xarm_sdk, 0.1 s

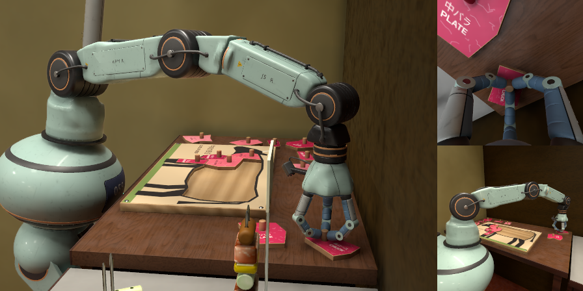R 588 -358 16, -1 -1 -100, 91 41 -1, 12, tips 0 -15 133, 11 6 133, -12 7 133. Base. Camera 524 -1312 424, -14 96 -24, 99 14 0
arm.set_servo_cartesian([587.6, -357.6, 16.5, -179.5, 0.1, 114.2])
arm.set_gripper_position(69)
arm.move_thumb(0.0, -15.0, 132.9)
arm.move_index(10.8, 6.1, 133.5)
arm.move_middle(-12.2, 6.5, 133.1)
base.move(0.0, 0.0, 0.0)

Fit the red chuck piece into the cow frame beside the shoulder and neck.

arm.set_servo_cartesian([587.6, -357.7, 16.1, -179.5, 0.1, 114.2])
arm.set_gripper_position(0)
arm.move_thumb(0.0, -2.1, 124.8)
arm.move_index(-2.7, -1.5, 120.7)
arm.move_middle(3.1, -1.6, 121.0)
